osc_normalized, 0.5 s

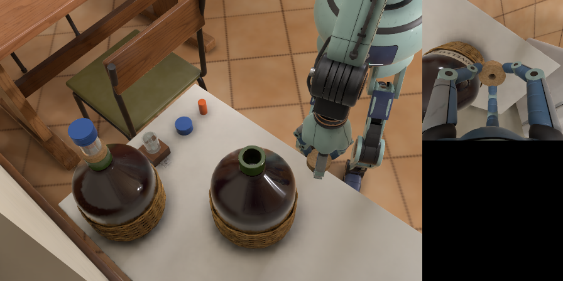R 460 -53 189, 0 0 -100, 41 91 0, 41, tips 0 -29 146, 25 14 146, -25 15 146. Base. Camera 939 -53 980, -49 -25 -84, -32 94 -9

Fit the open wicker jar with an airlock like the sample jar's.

[0.155, -0.227, 0.682, -0.008, -0.002, -0.154, 0.63, 0.000, 0.000, 0.000, 0.000, 0.000, 0.000, 0.000, 0.000, 0.000, 0.000, 0.000, 0.000]
